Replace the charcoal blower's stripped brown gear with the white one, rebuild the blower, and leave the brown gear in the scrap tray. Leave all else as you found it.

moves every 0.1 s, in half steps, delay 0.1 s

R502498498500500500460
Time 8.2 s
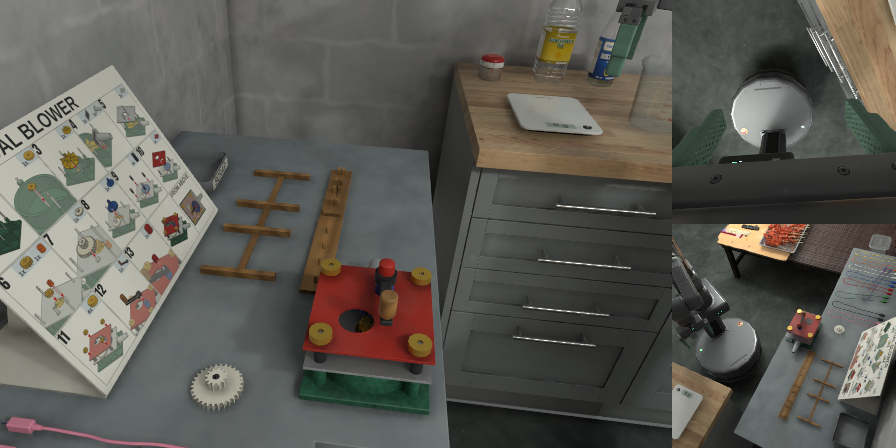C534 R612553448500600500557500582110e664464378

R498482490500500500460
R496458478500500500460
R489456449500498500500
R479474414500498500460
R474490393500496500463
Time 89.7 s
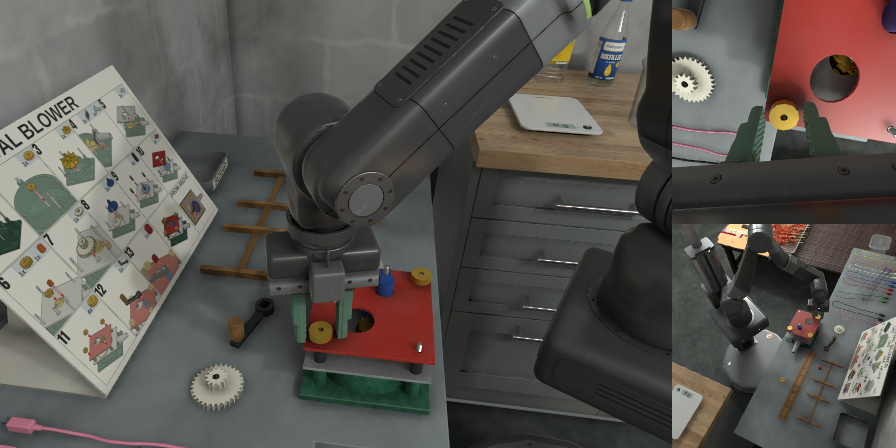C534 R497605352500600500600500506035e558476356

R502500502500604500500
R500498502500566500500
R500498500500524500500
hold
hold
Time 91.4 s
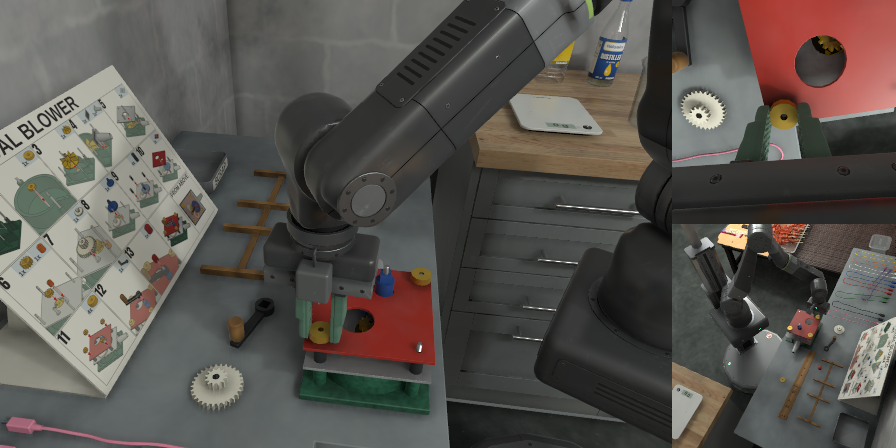C534 R497605352500600500599500489024e558476356

R502500500500386500500
R502500500500388500500
R500500500500388500500
R500500500500388500500
R500500500500388500500
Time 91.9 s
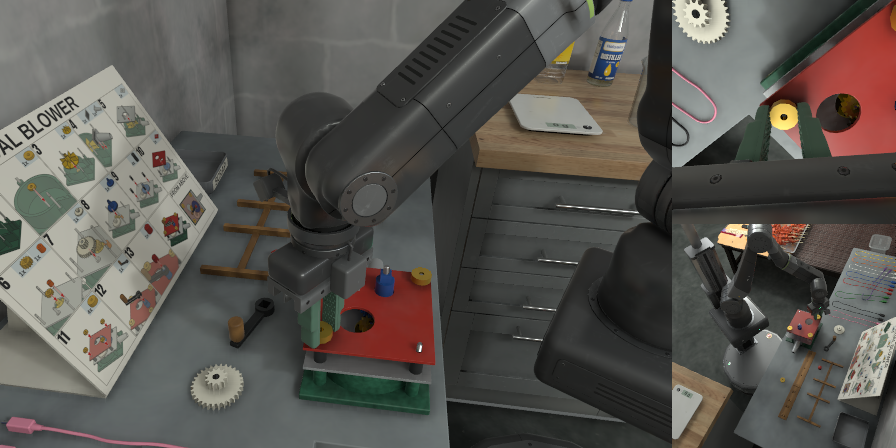C534 R497605352500600500558500581024e558476356

R500500500500386500500
R500500500500386500500
R500500500500388500500
R500500500500388500500
R500500500500388500500
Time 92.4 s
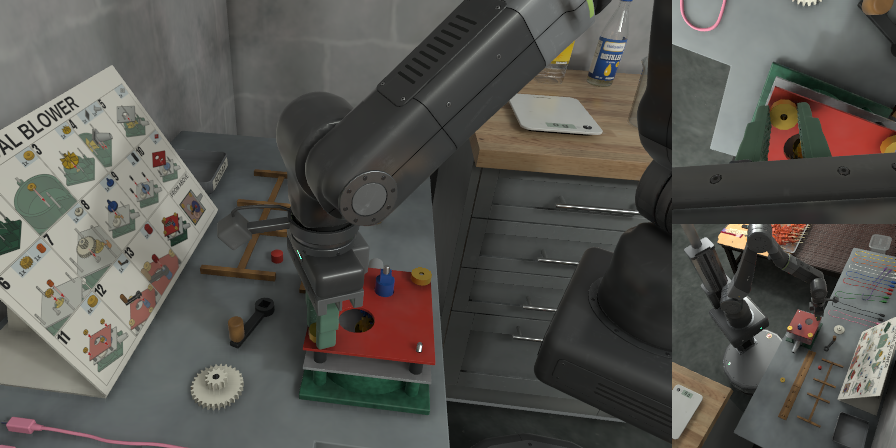C534 R497604352500600500457500591024e558476356

R502500500500388500500
R502500500500386500500
R502500500500386500500
R502500500500388500500
R502500500500388500500
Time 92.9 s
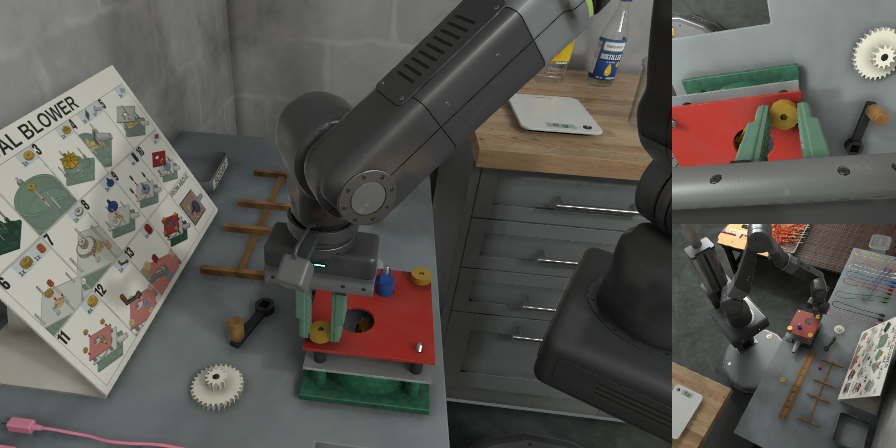C534 R497604352500600500400500507024e558476356

R502500500500388500500
R502500500500386500500
R502500500500386500500
R502500500500388500500
R502500500500388500500
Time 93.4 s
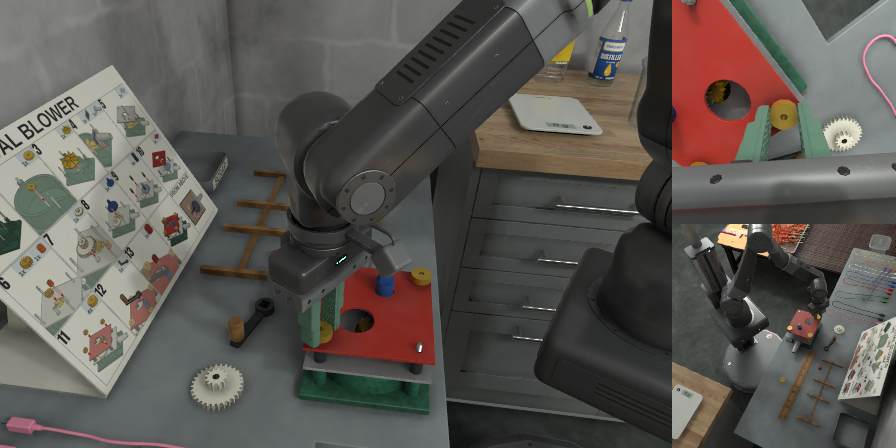C534 R497604352500600500445500417024e558476356

R502500500500394500500
R502500500500434500500
R502500500500476500500
hold
hold
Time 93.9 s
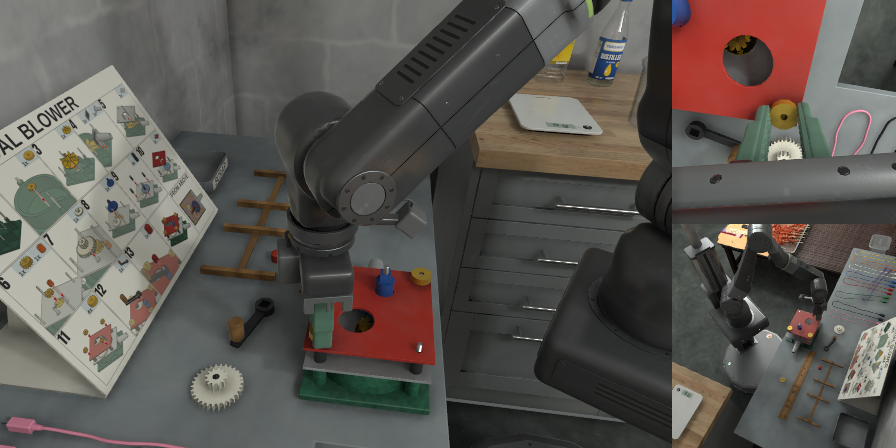C534 R497604352500600500513500401024e558476356

R502500500500502500511
hold
hold
hold
hold
hold
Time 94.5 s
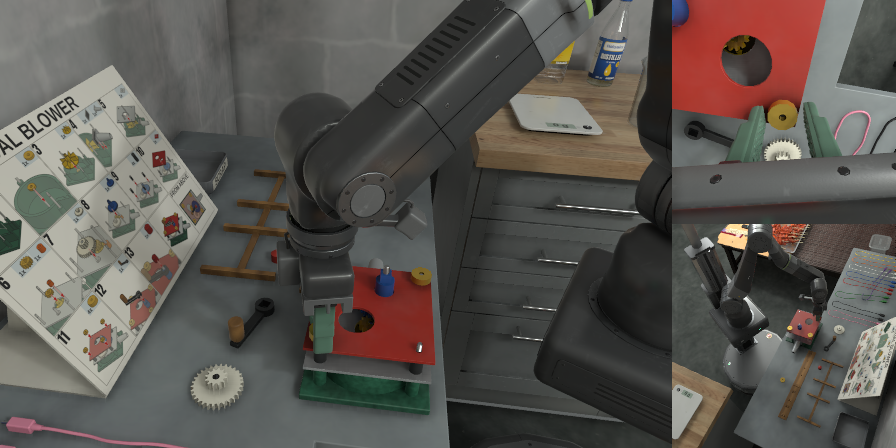C534 R497605352500600500513500401035e558476356

R502498502500508500500
R502498502500548500500
R500498502500590500500
R500500502500608500500
R502500502500612500500
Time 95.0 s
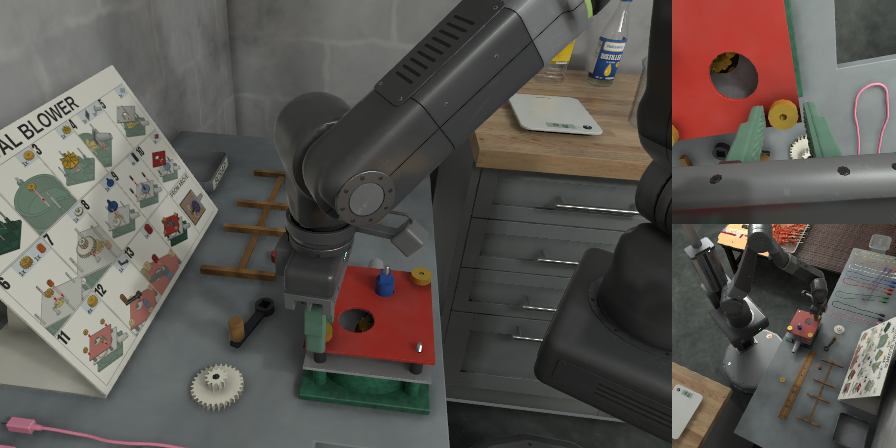C534 R497604352500600500469500405035e558476356

R502498500500612500500
R502498500500612500500
R502498502500612500500
R502500502500614500500
R502500502502614500500
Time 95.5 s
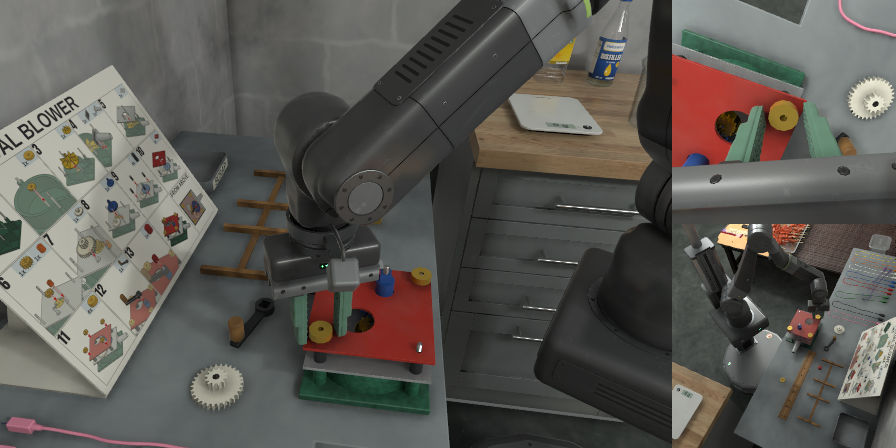C534 R497604352500600499402500480035e558476356

R502498500502612500500
R502498500500612500500
R502498502500612500500
R502500502500612500500
R500498500500612502500
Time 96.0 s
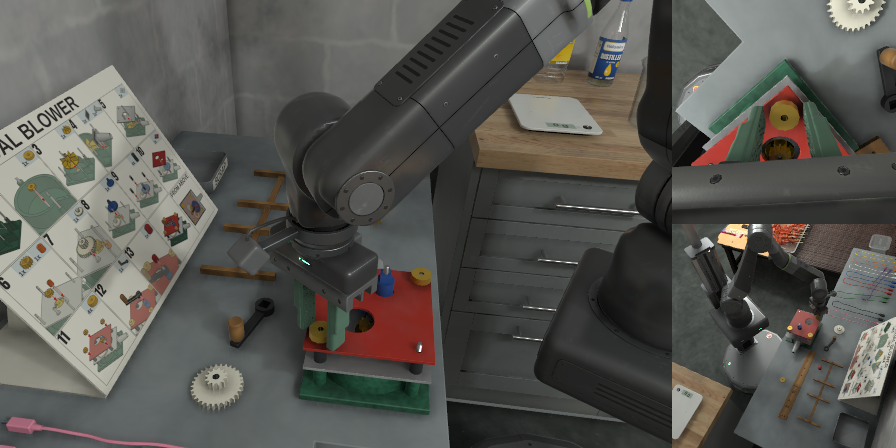C534 R497604352500600500435500576035e558476356

R502498502500614500500
R502498502500614500500
R502500502500612500500
R502500500500612500500
R502498500500612500500
